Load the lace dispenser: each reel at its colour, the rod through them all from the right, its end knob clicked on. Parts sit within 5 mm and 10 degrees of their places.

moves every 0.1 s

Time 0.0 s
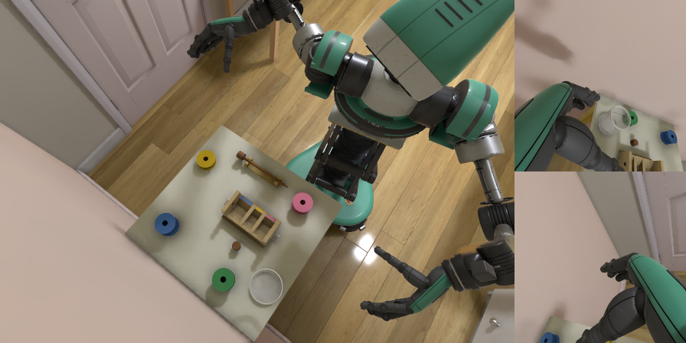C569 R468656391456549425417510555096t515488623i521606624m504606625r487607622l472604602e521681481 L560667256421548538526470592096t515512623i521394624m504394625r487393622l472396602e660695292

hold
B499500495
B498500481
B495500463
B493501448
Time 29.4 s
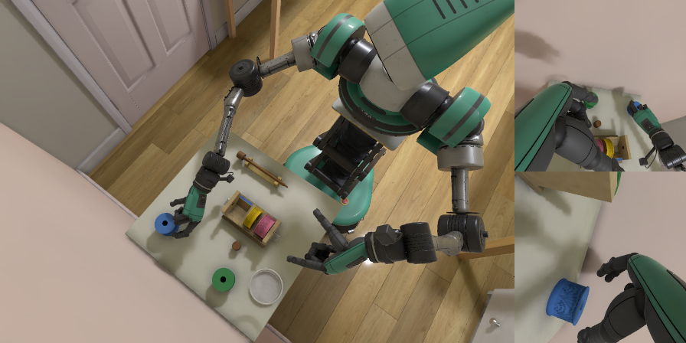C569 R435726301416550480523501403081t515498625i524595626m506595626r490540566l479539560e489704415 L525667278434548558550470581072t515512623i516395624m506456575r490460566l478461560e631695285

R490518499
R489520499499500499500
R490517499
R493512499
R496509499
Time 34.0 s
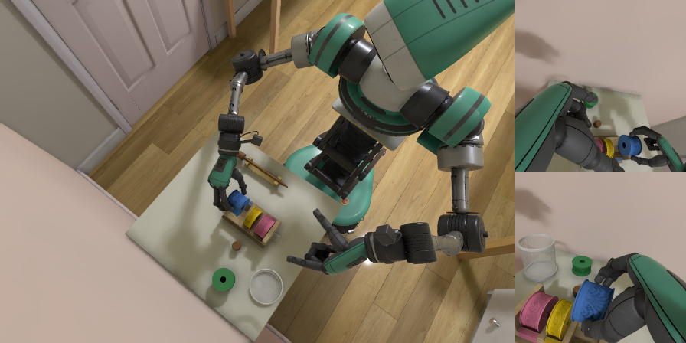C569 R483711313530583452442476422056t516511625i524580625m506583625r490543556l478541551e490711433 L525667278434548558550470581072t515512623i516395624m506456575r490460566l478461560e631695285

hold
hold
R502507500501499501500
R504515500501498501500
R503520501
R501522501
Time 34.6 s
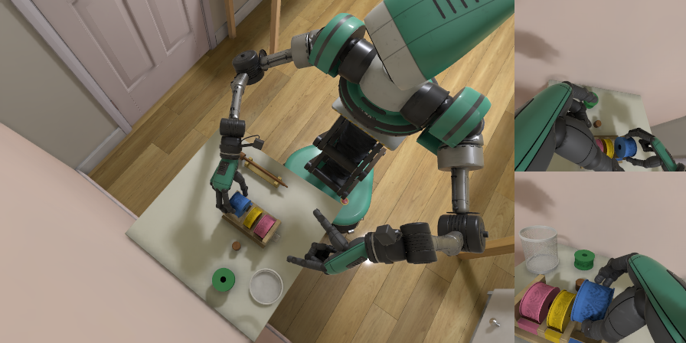C569 R484718313530583454443476421056t516511625i524580625m506583625r490543556l478541551e491713434 L525667278434548558550470581072t515512623i516395624m506456575r490460566l478461560e631695285

R500521500500500501500
R500519500
R501515500
R500510500
R500508501
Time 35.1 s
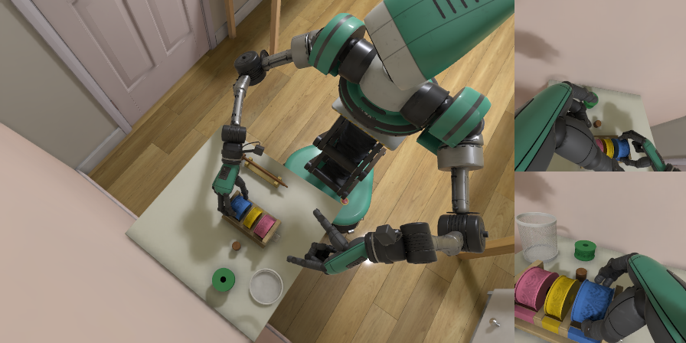C569 R484727313529584454444476421056t516511625i524580625m506583625r490543556l478541551e492716436 L525667278434548558550470581072t515512623i516395624m506456575r490460566l478461560e631695285

R500507501
R500504500
hold
hold
hold
R501500500t500511499i500497500m500493499 L499500501497502499500t500495501i499510501
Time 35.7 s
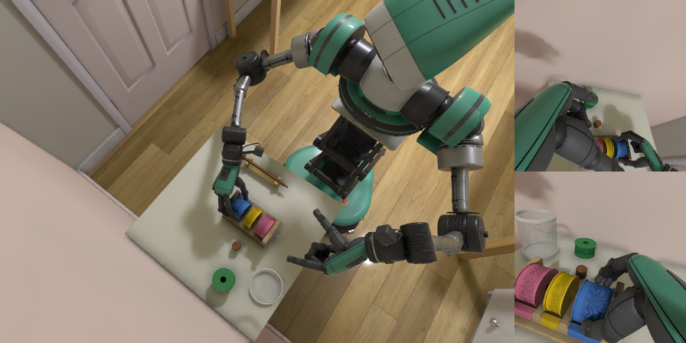C569 R484728313529584454444476421056t516511625i524580625m506583625r490543556l478541551e493717436 L525667278434548558550470581072t515512623i516395624m506456575r490460566l478461560e631695285

Rt499500500i500499500m500499500 L498501501494504497500t500489501i499516501
R500501501t500499500i500501500m500501500 L494504501490505495500t500488501i500515501
Rt500499500i500502500m500501500 L490508502487507493500t500487500i500513500
Rt500499500i500502500m500502500 L487512504486508493500t500488500i500513500
R500499500t500497500i500502500m500502500 L485515504485508493500t500487500i500512500
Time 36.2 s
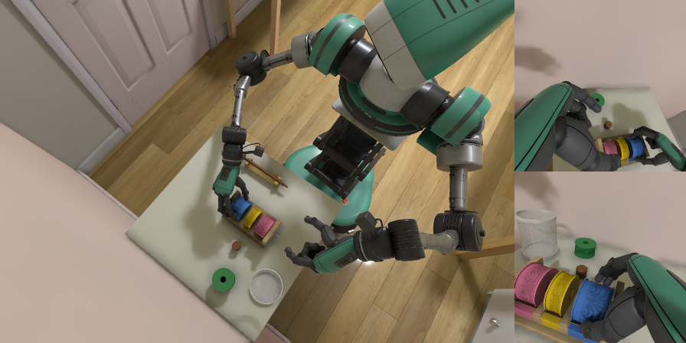C569 R484728313529584454444476421061t516509625i524583625m507586625r490543556l478541551e493717436 L521671279446565554557480580043t515495624i515418625m506456575r490460566l478461560e626691285

R500490501500499499500t500492500i500510500m500508500r500498504l500500502 L483517505484509492500t500488500i500505500
R500480503499499498500t500490500i500512500m500511500r500499503l500499503 L481518505485509492500t500498500i500502500
R498470512498499496500m500507500r500498507l501498506 L481520505485508493500t500496500i500507500m500500498r500500498l501500498
R498466523497499493500t499497500i500503500r500499504 L481521506485508493500t500498500i500501500m500500499r499500500l501500500
R496474536496499492500r499500504l500500503 L480521507485509493500t500496500
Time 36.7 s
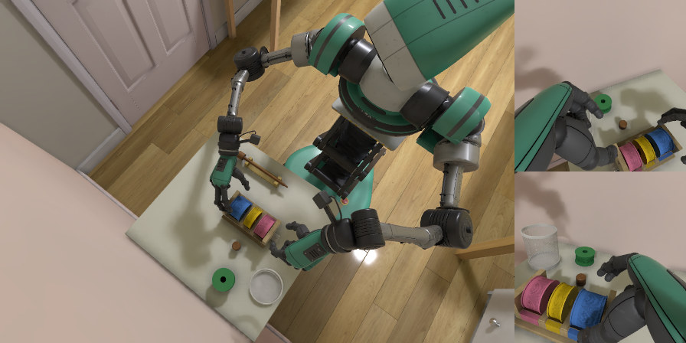C569 R484717318535581452443477421082t515498625i524595625m507596625r490541562l479539557e491713440 L512683280465585540568493573028t515484624i515427625m506456573r490460565l479461559e617688287

R495488547496498491500r500500502l500500502e504482550 L479523506484509492500t500497500m500500501r500500501
R495500551496497490500r500500502 L479524506484508492500
R495508551496498491500 L480523506485508493500
R496513544496498492500r500499501l501500501 L482522505487507494500
R497514537497498494500r500499501 L485519504489506495500
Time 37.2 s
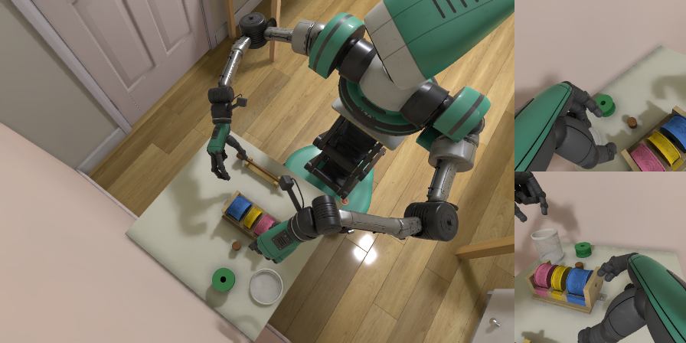C569 R482716341547571448442480421082t515499625i524595625m507596625r490541565l478539559e496701468 L503695283482596521578501563026t515482624i515425625m506456574r490460566l479461560e607686291

R498513533498498495500r500499501e510455528 L486517504490506495500
R499512527498498495500e507445518 L488514503491505496500
R499511521499499496500e504451507 L490512503492504497500
R498510520499500497500e505469505 L491513503493504497500e496500504
R499509520499499497500e507486507 L490512503492504496500e490500507
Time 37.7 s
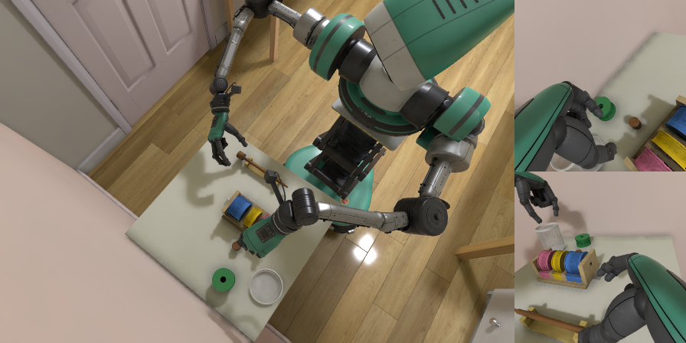C569 R481723356555564447443483420082t515499625i524595625m507596625r490540566l479539559e500677477 L496704284492600504584505554026t515482624i515425625m506456574r490460566l479461560e601685294

R499509519499499497500e508499510 L487518504490506495500
R499509517e507504509 L483523506487508494500
R500506510e504504505 L481526505485508493500
L482526505484508492500
R501502501 L484527504485509492500
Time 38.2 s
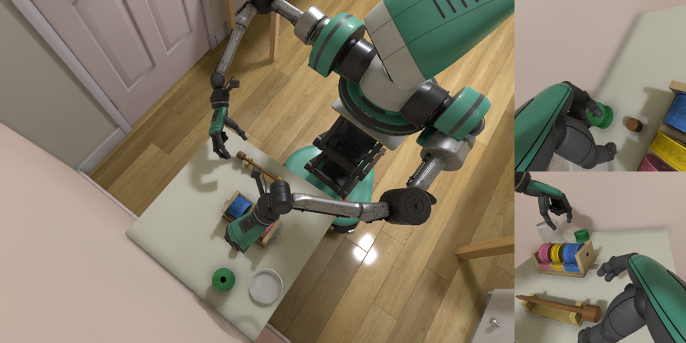C569 R481726363557562446442483420082t515499625i524595625m507596625r490540566l479539559e503678480 L488715285502599483591505542026t515482624i515425625m506456574r490460566l479461560e592686301

L485525504485509493500
L487524503485508493500e486498514
L490522503486508494500e489497511
L494515501489506495500
L498511501492504497500
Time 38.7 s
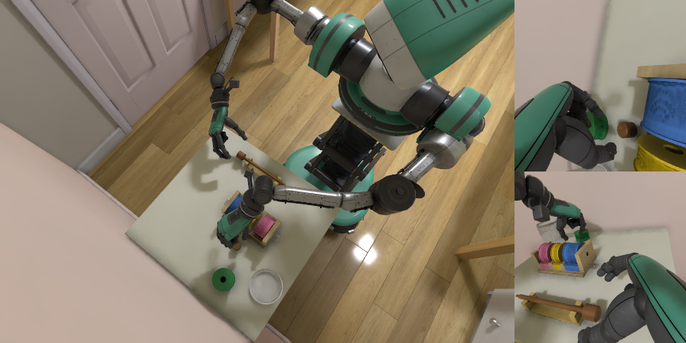C569 R481727364557562446442483420082t515499625i524595625m507596625r490540566l479539559e503678480 L481728286511589455597501525026t515482624i515425625m506456574r490460566l479461560e585686308

L500505500496503498500
hold
L500499500
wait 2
Rt500499500i499501500m499495499
Rt500496500i496505500m498477493
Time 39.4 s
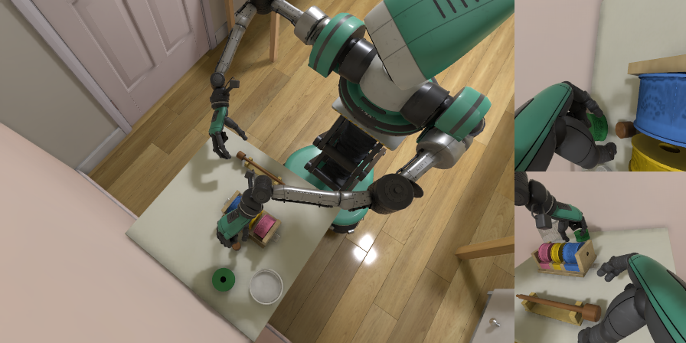C569 R481727364557562446442483420082t515498625i524595625m506594625r490540566l479539559e503678480 L481729286511587451597500523026t515482624i515425625m506456574r490460566l479461560e585687308

Rt500492499i493508499m499455473
Rt500491498i493508498m500458458
Ri495505499m504476463
Rm502493478
Rm500498493
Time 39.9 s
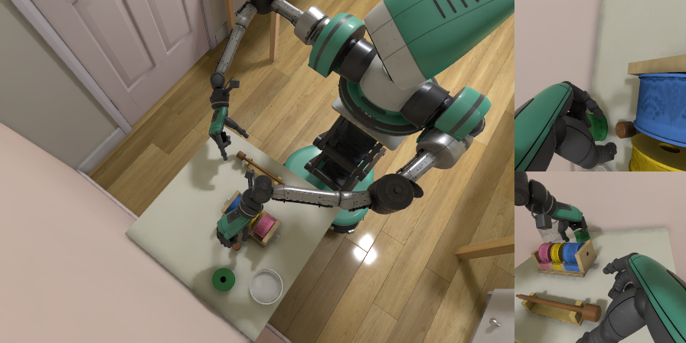C569 R481727364557562446442483420072t515489623i516606624m506545581r490540566l479539559e503678480 L481729286511587452597500523026t515482624i515425625m506456574r490460566l479461560e585687308

Rm500499495
hold
hold
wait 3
L500501500
L501509499
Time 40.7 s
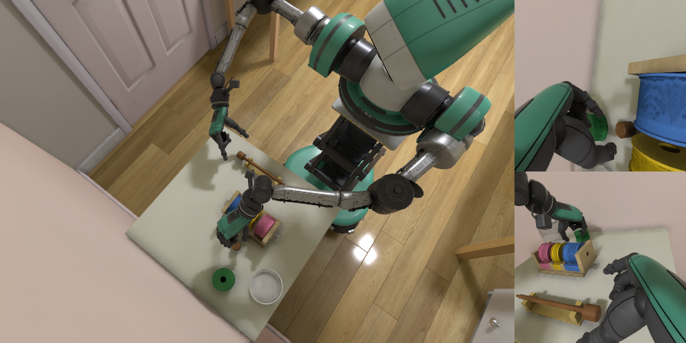C569 R481727364557562446442483420071t515488623i515605624m506543574r490540566l479539559e503678480 L481730286511587452597500523026t515482624i515425625m506456574r490460566l479461560e585687308

L501518499500499501500e501501498
L501520498
L501517497499500500500
L501514498
L501510498
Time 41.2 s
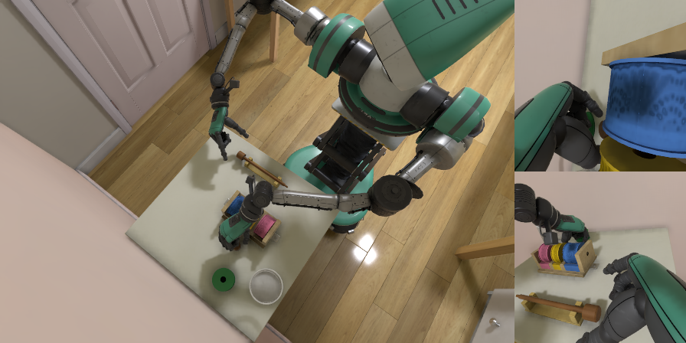C569 R481727364557562446442483420071t515488623i515605624m506543574r490540566l479539559e503678480 L482739285511586451597501523026t515482624i515425625m506456574r490460566l479461560e585689308

L501505499
hold
hold
hold
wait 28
R503508497499500500500t500510501i500496501
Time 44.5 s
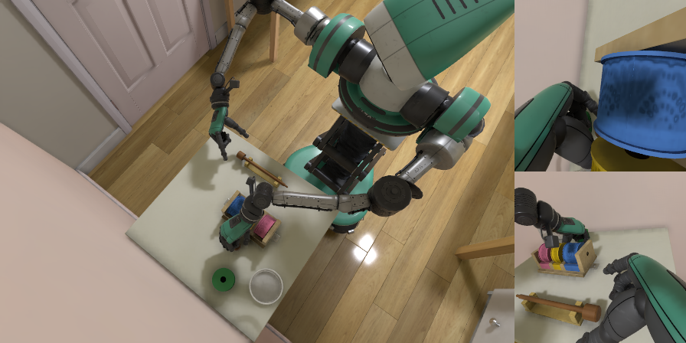C569 R481727363557562446442483420071t515489623i515605624m506543574r490540566l479539559e503678480 L482740284511586451597501523026t515482624i515425625m506456574r490460566l479461560e585690308

R506516495t500516502i500491502
R506518494t500516501i500486501
R506516495t500514500i500486500
R505512496t500512500i500489500
R504508498t500512500i500489500
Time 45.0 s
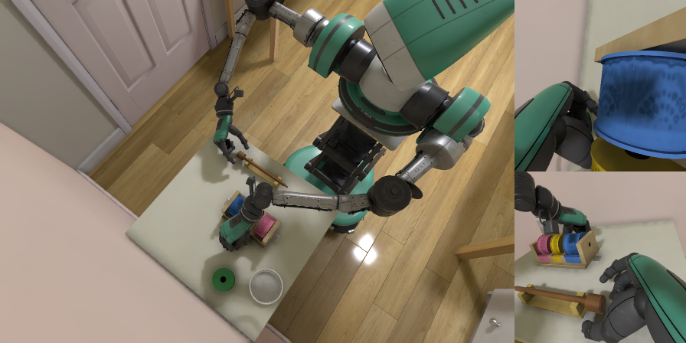C569 R484735361557561446442483420038t515512624i515586625m506543574r490540566l479539559e501682478 L482740284511586451597501523026t515482624i515425625m506456574r490460566l479461560e585690308

R502504499t500505500i500488500
Rt500503500i500495500
R500500500t500502500i500496500
Ri500498500
Rt500502500i500495500
Rt501500500i500499500 Lt500496500i500504500
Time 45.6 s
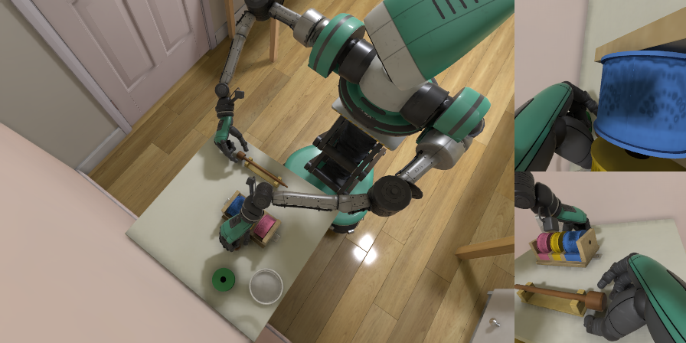C569 R484736361557562446442483420027t515518624i515575625m506543574r490540566l479539559e501683478 L482740284511586451597501523026t515482624i515425625m506456574r490460566l479461560e585690308

Rt501504500i500495500 Lt500490500i500510500
Rt500504500i500495500 Lt500488500i500512500
Rt500504500i500495500 Lt500498500i500502500
Rt500504500i500495500 Lt500494498i501507498m500500498r500499498l500500498
Rt500504500i500495500 Lt501489497i502511497m500500497r500500497l500500497
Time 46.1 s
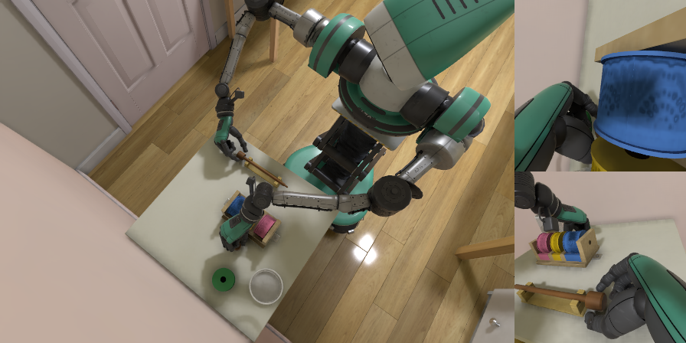C569 R484736361557562446442483420020t515522624i515569626m506543574r490540566l479539559e501683478 L482740284511586451597501523014t515473625i515433626m507456574r490460566l479461560e585690308

Rt500504500i500495500 Lt501486497i502513497m500500497r500500497
Rt500504500i500494500 Lm500500497r500500497l501500497
Rt500504500i500494500 Lt501488497m500500497r500500497
Rt500505499i501494498 Lm500500497r500500497l501499498
Rt501519494i503480492m500500498r500501498l500500498 Lm500500497r500500497l500500498
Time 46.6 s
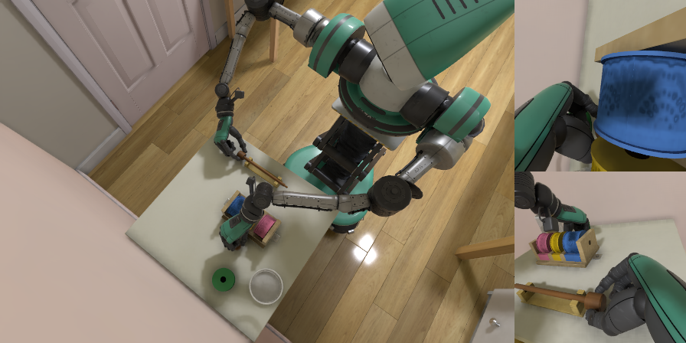C569 R484736361557562446442483420013t515526625i515564626m506543574r490540566l479539559e501683478 L482740284511586451597501523011t515471624i516435625m507456569r490460561l479461555e585690308

Rt503532487i506468485m500500497r500500497
R500498500t504536484i507465482m500500497r500500497l500500497 L501496500501500501500m500500497r500499497l500500498
R500494500t504536484i507464482m500500497r500500497 L502487500503499503500
R500489500m500500497r500500497l501501498 L505478498507498505500m500500497l500499498
R499485500t504535485m500500497r500500497l501501498 L510470496510496507500m500499498r499499499
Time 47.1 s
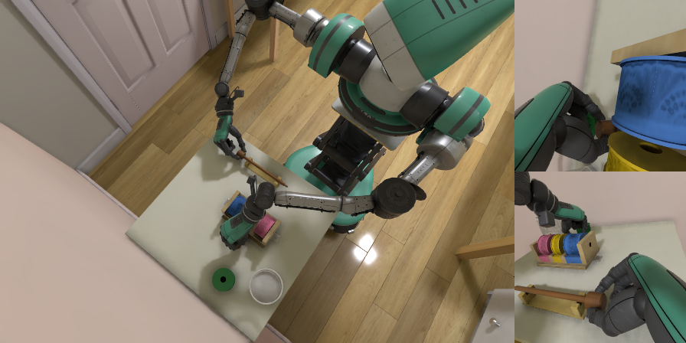C569 R484734361557562446442483420010t515528624i516563625m506544570r490540561l479540556e501682478 L483735284508589456597503525011t515471624i516435625m507456565r491459557l479460552e588688305

R494480500m500500497r500500497l500501498 L515468494513495509500
R485474500 L520472494514495511500
R475472499i507464481m500500497r500501497l500500498 L523477493514495511500m500500499r500499499l500499499
R463477498 L525482493515495511500
R454485498m500500497l500501498 L525486493515495511500
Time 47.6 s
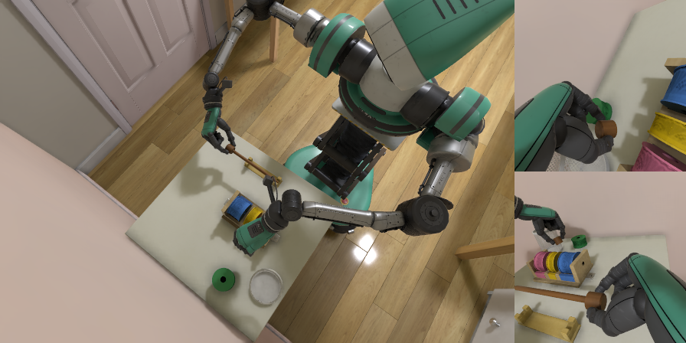C569 R476722360557562446443483420010t515528624i515563625m507544566r491541558l479541553e500683477 L491723282494597477593514535011t515471624i516435625m507455563r490458556l478459551e604686292

R450494497 L526490493515495510500
R450501495500500499500m500501498r499501499l500501499 L526493493515495510500
R451507494 L527496494515495510500
R452511493 L527497494514495511500
R454516490 L526499494514495511500
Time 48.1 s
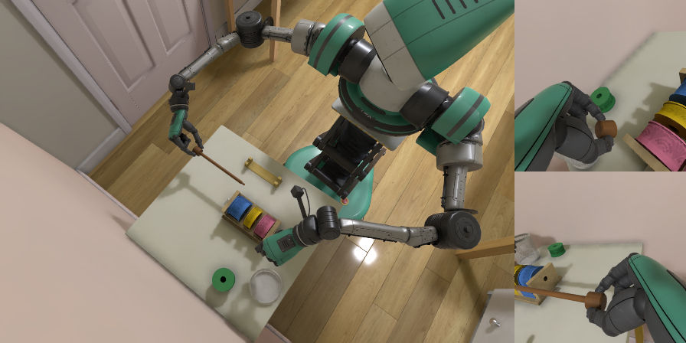C569 R446722357558561446443483420011t515528624i515563625m507545563r490542556l478542551e492699460 L506718280473596504584521550011t515471624i516435625m507455563r490458556l478459551e625691285

R461519486500500500500 L525501495515495510500
R474520482 L524504496515496510500
R488517481500501500500 L523505497515496511500
R500510485 L522507498515495511500
R505504491 L520508500514495511500
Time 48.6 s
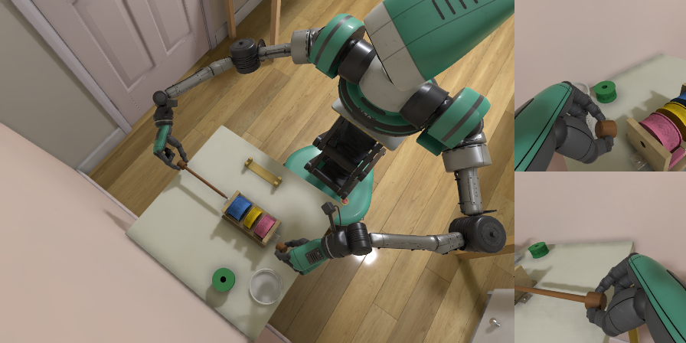C569 R434731349558560446443483420011t515528624i515563625m507545563r490542556l478542551e488706441 L518720278453584526574522563011t515471624i516435625m507455563r490458556l478459551e644698285

R504501496 L517510501514495511500
R501500499 L513512503515495511500
R500500500 L509515505515495510500t502489497r500499500
L504518507514495510500
L497520511513496510500
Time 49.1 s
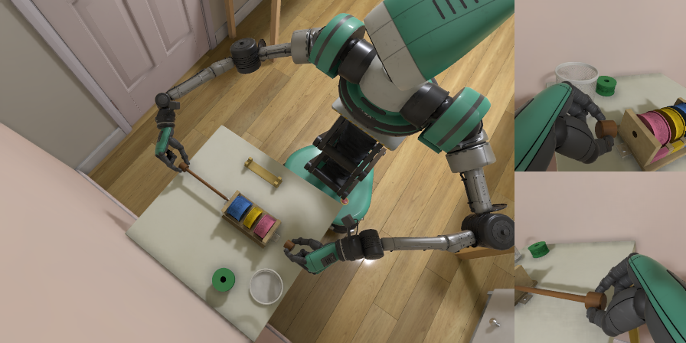C569 R435731348558561446443483420011t515528624i515563625m507545563r490542556l478542551e489706441 L524726281435564541563517576011t516471624i516435625m507455563r490457556l478459551e656704288

L492520513512496510500
L489516512509497507500
L491511509506498504500
L495505504
hold
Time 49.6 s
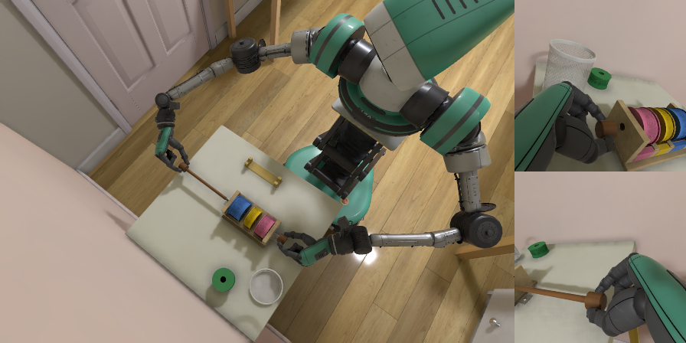C569 R435731348558561446443483420011t515528624i515563625m507545563r490542556l478542551e489706441 L519733286426550546558512581011t516471624i516435625m507455563r490457556l478459551e654714291

hold
Rr500501500l502498503
hold
Rl501498502
Rl501497502
hold
Rl502498502
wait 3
R501499500
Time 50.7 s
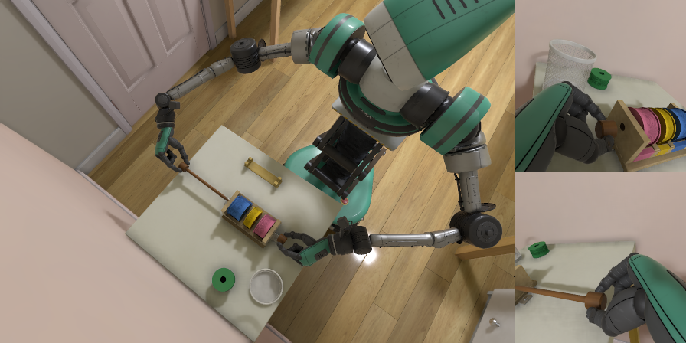C569 R435731348558561446443483420011t515528624i515563625m507545563r490543556l480537556e489706441 L519733286426550545558512581011t516471624i516435625m507455563r490457556l478459551e654714291

R501498499
R501497498
R502497498
R503497498
R503498498
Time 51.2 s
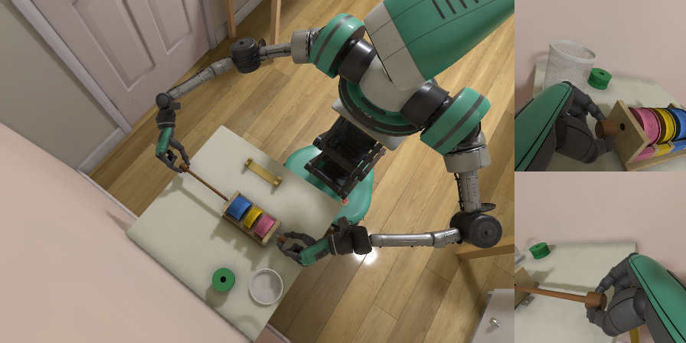C569 R436730347558561446443483420011t515528624i515563625m507545563r490543556l480537556e489706442 L519733286426550545558512581011t516471624i516435625m507455563r490457556l478459551e654714291

R503499498
R504500498e499497502
R504500497
R503499498
R504500498
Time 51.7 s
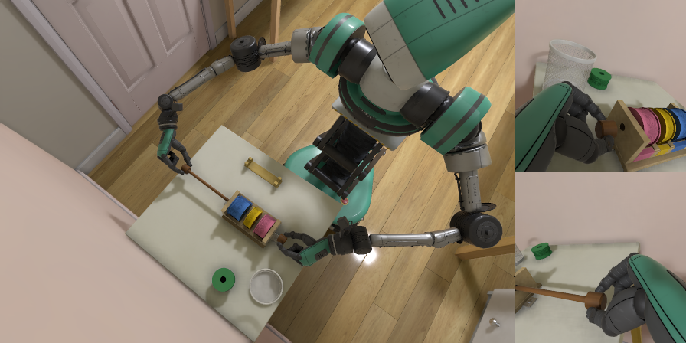C569 R438730345558561446443483420011t515528624i515563625m507545563r490543556l480537556e489706443 L519733286426550545558512581011t516471624i516435625m507455563r490457556l478459551e654713291

R504500497
R503499498
hold
R501500500
hold
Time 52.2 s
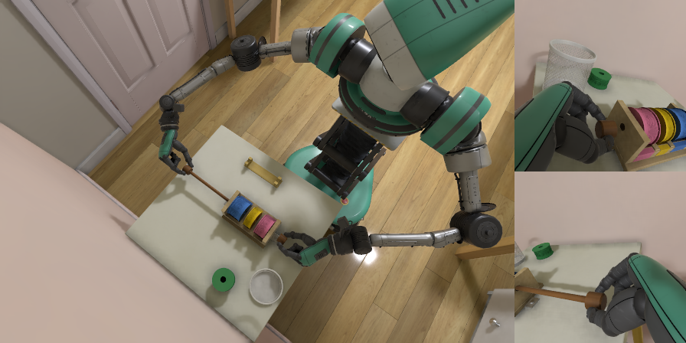C569 R439730345558561446442483420011t515528624i515563625m507545563r490543556l480537556e489706443 L519733286426550545558512581011t516471624i516435625m507455563r490457556l478459551e654713291

hold
R500499500
R501499499
R504500497 L500500500499499500500
R509501493499499500500 L500499500499497499500
R515501488499499499500 L500499500
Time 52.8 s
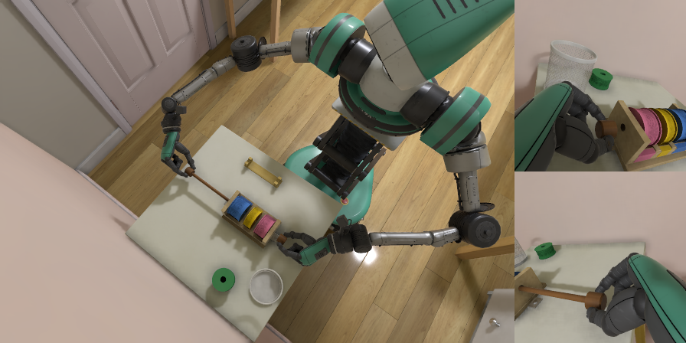C569 R442731342559560446443483420011t515528624i515563625m507545563r490543556l480537556e489706443 L519733286425551543556513582011t516471624i516435625m507455563r490457556l478459551e654715292

R520501483499499499500
R524501481
R527500480
R528499480 L500500500
R527499481e499498503
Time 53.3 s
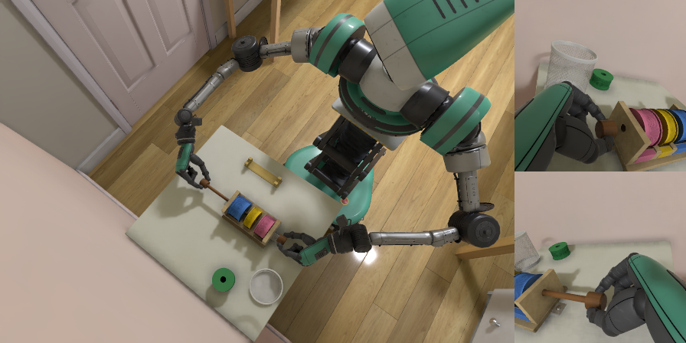C569 R456731332559560446444483419011t515528624i515563625m507545563r490543556l480537556e490708445 L519733286425551543556513582011t516471624i516435625m507455563r490457556l478459551e654715292

R522499484
R515499489
R508498494
R503499498
hold
hold
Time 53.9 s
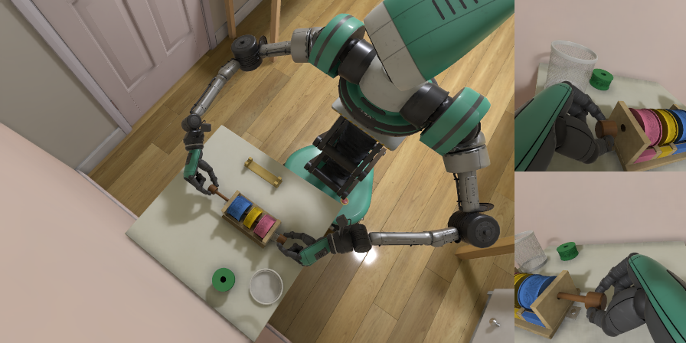C569 R461731328559560446444483419011t515528624i515563625m507545563r490543556l480537556e489707445 L519733286425551543556513582011t516471624i516435625m507455563r490457556l478459551e654715292

hold
hold
R507500496
R513500492
R516500489
R516499489
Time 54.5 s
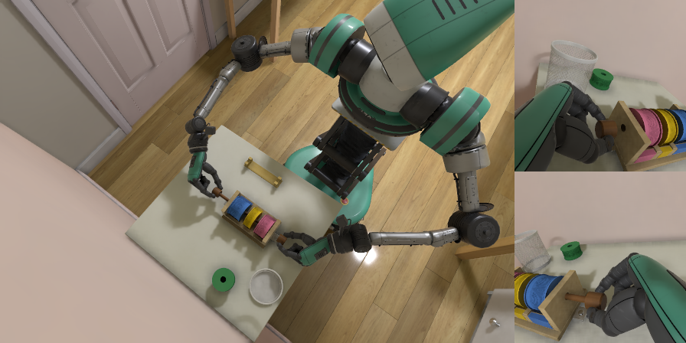C569 R466731325559560446444483419011t515528624i515563625m507545563r490543556l480537556e489708445 L519733286425551543556513582011t516471624i516435625m507455563r490457556l478459551e654715292

R514499490
R510499493
R506500496
hold
hold
